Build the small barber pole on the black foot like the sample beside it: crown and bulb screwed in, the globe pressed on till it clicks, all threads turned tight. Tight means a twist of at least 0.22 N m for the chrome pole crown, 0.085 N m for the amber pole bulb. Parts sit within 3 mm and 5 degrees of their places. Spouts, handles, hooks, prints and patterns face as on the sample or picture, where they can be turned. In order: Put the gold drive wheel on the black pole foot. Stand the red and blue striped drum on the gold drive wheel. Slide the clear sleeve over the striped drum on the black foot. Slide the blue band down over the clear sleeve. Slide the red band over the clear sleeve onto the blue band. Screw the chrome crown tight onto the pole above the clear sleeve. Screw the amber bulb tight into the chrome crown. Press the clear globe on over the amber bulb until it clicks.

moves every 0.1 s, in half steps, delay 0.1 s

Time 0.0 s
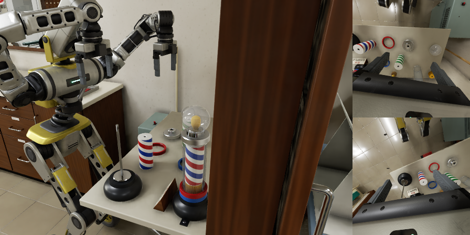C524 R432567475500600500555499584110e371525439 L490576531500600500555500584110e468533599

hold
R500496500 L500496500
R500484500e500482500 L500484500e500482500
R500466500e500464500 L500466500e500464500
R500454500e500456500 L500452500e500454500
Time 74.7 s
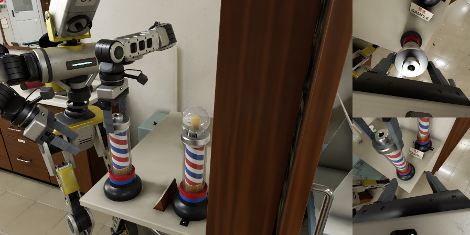C524 R432592408566571525535499407076e326549411 L455589431500600500489500401088e488534495

L500498500500392500500
L500500500500432500500
hold
L500500500500496500500
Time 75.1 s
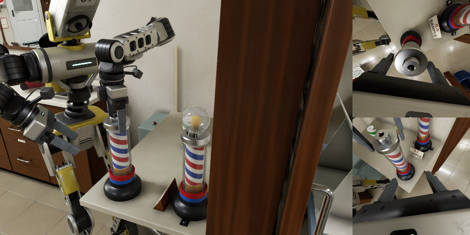C524 R432592408566571525535499407076e326549411 L455589431500600500549500413088e487529496

hold
hold
L500500500500520500485
L500500500500544500500
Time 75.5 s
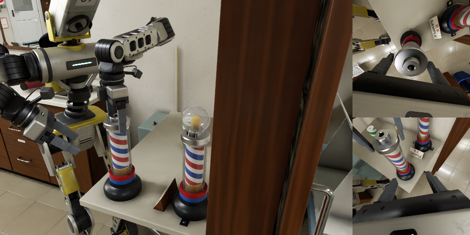C524 R432592408566571525535499407076e326549411 L455589431500600500548500413088e487529496

L500502500500576500500
L500502500500602500500
L500502500500614500500
L500502500500616500494
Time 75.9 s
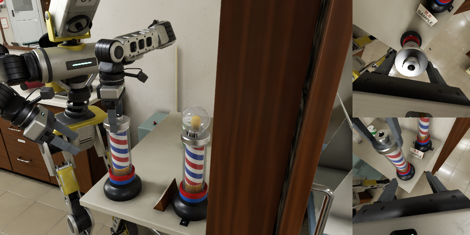C524 R432592408566571525535499407076e326549411 L455589431500600500489500401079e488532495

L500502500500616500500
L500502500500616500500
L500502500500616500500
L500502500500616500500
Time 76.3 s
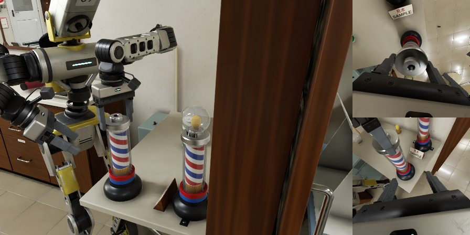C524 R432592408566571525535499406076e326549411 L455589431500600500418500443079e489536495

L500502500500616500500
L500502500500616500500
L500502500500616500500
L500502500499616498500
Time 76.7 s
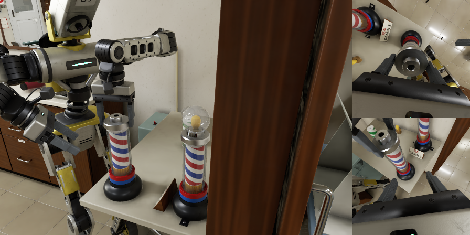C524 R432592408566571525535499406076e326549411 L455589431500600500403500525079e490539494

L500502500499616498500
L500502500500616500500
L500502500498616501500
L500502500498616501500
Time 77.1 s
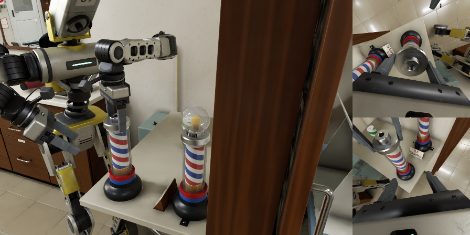C524 R432592408566571525535499407076e326549411 L455589431500600500456500590079e490542493

L500502500497616499500
L500502500499616498500
L500502500497616499500
L500502500498618501500
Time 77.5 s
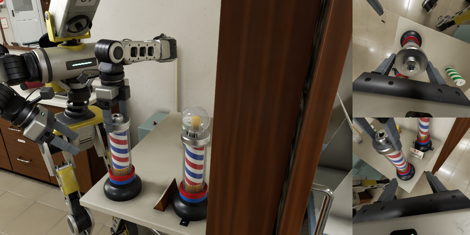C524 R432592408566571525535499407076e326549411 L455589431500600500539500592079e490544493

L500502500498618501500
L500502500498616501500
L500502500498616501500
L500502500500608500500
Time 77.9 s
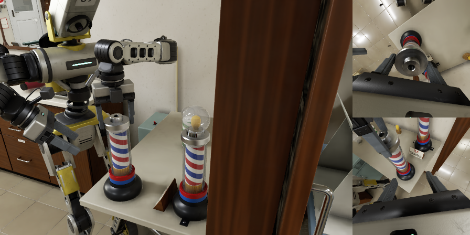C524 R432592408566571525535499407076e326549411 L455589431500600500596500530079e490546493

L500502500500568500500
hold
L500502500501504502500
hold
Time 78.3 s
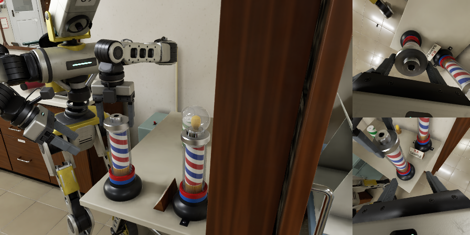C524 R432592408566571525535499407076e326549411 L455589431500600500599500489079e491547493

hold
L500502500500480500510
L500502500501456502509
L500500500499424503500e502488504
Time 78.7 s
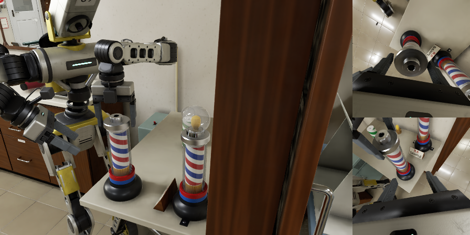C524 R432592408566571525535499407076e326549411 L455590431501600500600499498089e491547492

L502498499500398500500
L500498500500386500500
L500500500500384500500
L500500500500384500500
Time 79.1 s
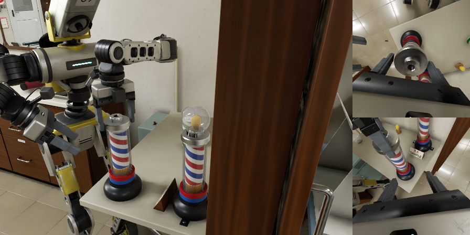C524 R432592408566571525535499407076e326549411 L455589431500600500575500566088e491545493

L500500500500384500500
L498500501500384500500
L500500500498384501500
L500500500498384501500
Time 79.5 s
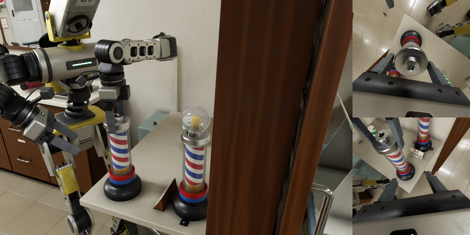C524 R432592408566571525535499407076e326549411 L455589431500600500498500600088e490543493

L500500500501384502500
L500500500501384502500
L500500500500384500500
L500500500500384500500
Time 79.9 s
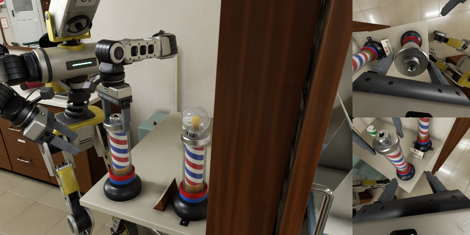C524 R432592408566571525535499407076e326549411 L455590431500600500423500564088e490541494

L500500500500384500500
L500500500500384500500
L500500500500384500500
L500500500500384500500e495480503
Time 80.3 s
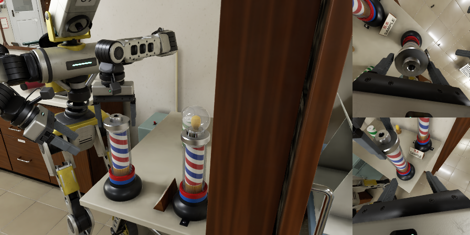C524 R432592408566571525535499407076e326549411 L455589431500600500401500483088e490539494

L500500500500384500500
L500500500500384500500
L500500500501384502500
L500500500501384502500
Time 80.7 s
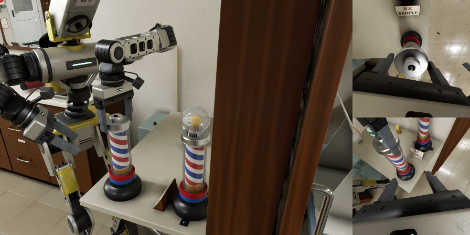C524 R432592408566571525535499407076e326549411 L455590431500600500448500414088e489535495

L500500500500384500500
L500500500500384500500
L500500500500392500500
L500500500500432500500
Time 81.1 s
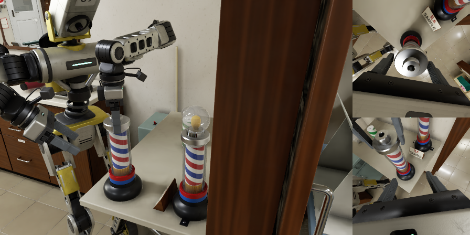C524 R432592408566571525535499407076e326549411 L455590431500600500531500405088e488532496

L500500500500474500500
hold
hold
L500500500500520500485
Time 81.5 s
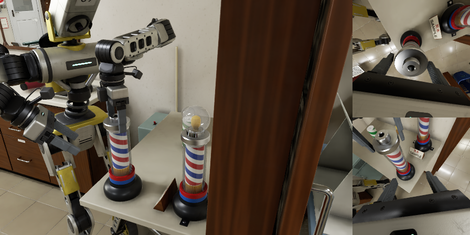C524 R432592408566571525535499407076e326549411 L455590431500600500550500413088e487531496

L500500500500544500500
L500500500500576500500
L500500500500602500500
L500500500500614500500
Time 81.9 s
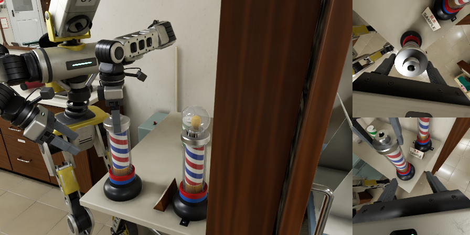C524 R432592408566571525535499407076e326549411 L455590431500600500510500401079e488532495

L500500500500616500500
L500500500500616500500
L500500500500616500500
L500500500500616500500
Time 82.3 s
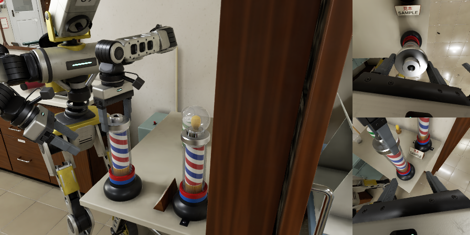C524 R432592408566571525535499406076e326549411 L455590431500600500432500427080e489536495

L500500500500616500500
L500500500500616500500
L500500500500616500500
L500500500500616500500
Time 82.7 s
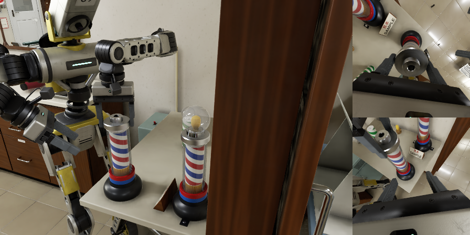C524 R432592408566571525535499406076e326549411 L455590431500600500400500504080e490539494

L501500502498616501500e502502499
L501500502498616501500
L501500502500616500500
L501500502499616498500
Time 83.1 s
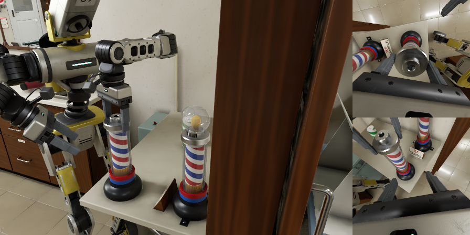C524 R432592408567571525535499406076e326549411 L455590431500600500438500578080e490541494

L500500500499616498500
L502500499499616498500
L502500499497616499500
L502500499498616501500
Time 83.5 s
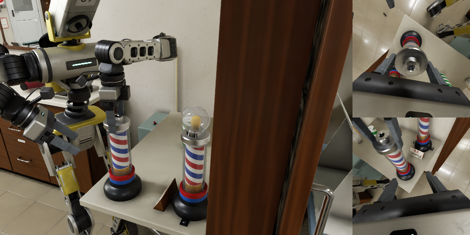C524 R432592408566571525535499407076e326549411 L455590431500600500519500598080e490543493

L502500499498616501500
L502500499498616501500
L502500499498616501500
L502500499498616501500
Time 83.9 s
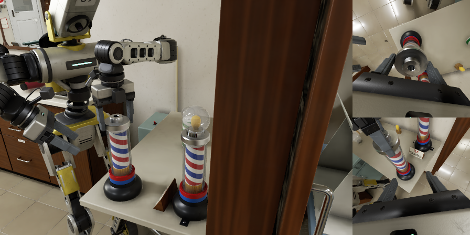C524 R432592408567571525535499406076e326549411 L455590431500600501587500550080e490545493

L502500499498608501500
L500500500498568501500
L500500500498526501500
hold
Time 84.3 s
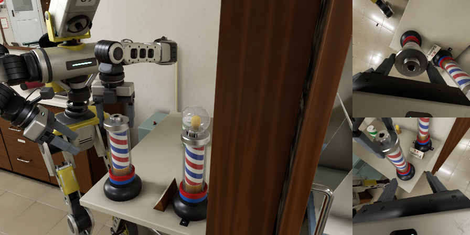C524 R432592408566571525535499407076e326549411 L455590431500600500599500490080e491547493

hold
L500500500501480502510
L500500500501456502509
L500500500500426500500
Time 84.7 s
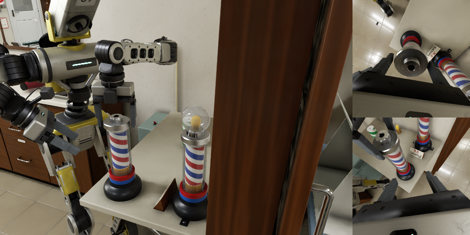C524 R432592408566571525535499407076e326549411 L455590431500600500600500499089e491547493

L500500500500400500500
L500500500500386500500
L500500500498384501500
L500500500498384501500
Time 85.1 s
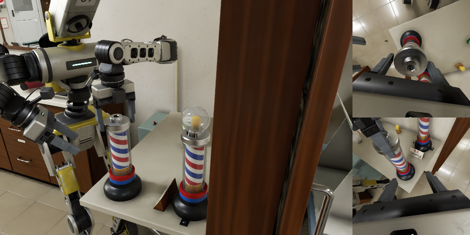C524 R432592408566571525535499407076e326549411 L455590431500600500575500566089e491546493

L500500500501384502500
L500500500501384502500
L499500498500384500500e497482504
L500500500500384500500
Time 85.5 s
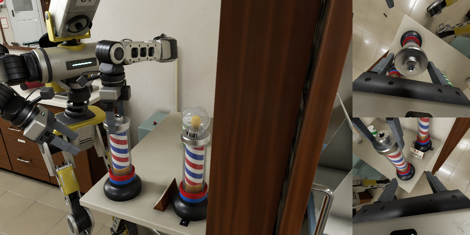C524 R432592408566571525535499407076e326549411 L455590431500600500499500600089e491544493

L500500500500384500500
L500500500500384500500
L500500500500384500500
L498500501500384500500
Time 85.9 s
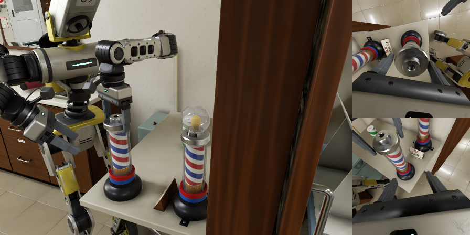C524 R432592408566571525535499406076e326550411 L455590431500600500423500564089e490541494

L500500500500384500500
L500500500500384500500
L500500500500384500500
L500500500500384500500
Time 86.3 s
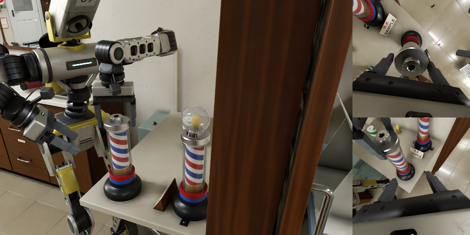C524 R432592408566571525535499407076e326550411 L455590431500600500401500483089e490539494

L500500500500384500500
L500500500500384500500
L500498500498384501500
L500500500500384500500
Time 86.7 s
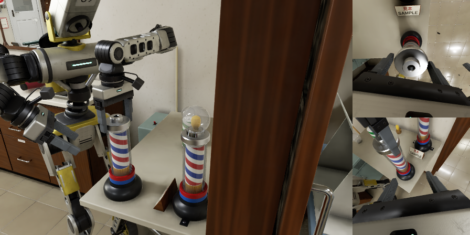C524 R432592408566571525535499407076e326550411 L455590431500600500448500414089e489536495

L500500500501384502500
L500500500501384502500
L500500500500392500500
L500500500500432500500
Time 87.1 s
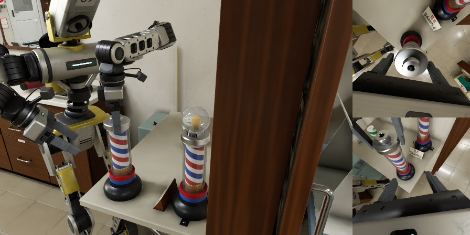C524 R432592408566571525535499407076e326550411 L455590431500600500531500405089e488533495

L500500500500474500500
L500500500
hold
L500500500500504500489
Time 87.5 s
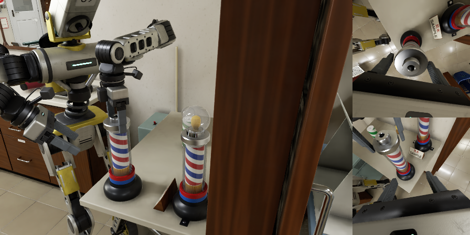C524 R432592408566571525535499407076e326550411 L455590431500600500550500413089e488531496

L500500500500520500500
L500500500500542500500
L500500500500574500500
L500500500500602500500
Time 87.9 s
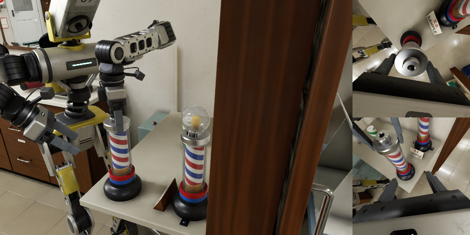C524 R432592408566571525535499407076e326550411 L455590431500600500529500404080e488532495

L500500500500614500500
L500500500500616500500
L500500500500616500500
L500500500500616500500e504510498
